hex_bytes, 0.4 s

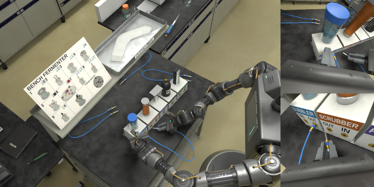R 21 1603 808, -75 66 2, 5 2 100, 13. L -118 1504 724, -19 62 76, 96 -6 28, 0. Base. Camera 1659, -6 83 56, 100 7 0

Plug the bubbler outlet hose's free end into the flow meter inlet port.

8707FE7A3800800800FED8768057A4800800800FFF800800800
